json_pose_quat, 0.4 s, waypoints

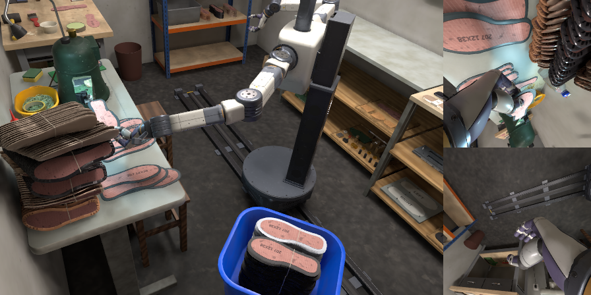R 509 -555 888, 96 -8 -27, -27 0 -96, 47, tips 15 16 124, 21 78 126, 4 78 126, -13 78 122, -27 80 110. L 486 819 911, 100 1 9, -8 -11 99, 0, tips 15 -36 124, 21 -51 126, 4 -50 125, -12 -48 121, -28 -49 109. Base. Camera -275 1541 1706, 31 -69 -65, -89 -45 6
{"right": {"position": [0.509, -0.555, 0.888], "rotation": [0.406, -0.546, 0.579, -0.449], "gripper": 0.047, "thumb": [0.015, 0.016, 0.124], "index": [0.021, 0.078, 0.126], "middle": [0.004, 0.078, 0.126], "ring": [-0.013, 0.078, 0.122], "little": [-0.027, 0.080, 0.110]}, "left": {"position": [0.486, 0.819, 0.911], "rotation": [0.489, 0.503, 0.452, 0.551], "gripper": 0.000, "thumb": [0.015, -0.036, 0.124], "index": [0.021, -0.051, 0.126], "middle": [0.004, -0.050, 0.125], "ring": [-0.012, -0.048, 0.121], "little": [-0.028, -0.049, 0.109]}, "base": [0.000, 0.000, 0.000]}

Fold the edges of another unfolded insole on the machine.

{"right": {"position": [0.556, -0.526, 0.894], "rotation": [0.461, -0.594, 0.504, -0.424], "thumb": [0.015, 0.015, 0.124]}, "left": {"position": [0.447, 0.758, 0.925], "rotation": [0.509, 0.516, 0.435, 0.534], "thumb": [0.016, -0.051, 0.119], "index": [0.020, -0.044, 0.123], "middle": [0.004, -0.047, 0.123], "ring": [-0.012, -0.047, 0.121]}}
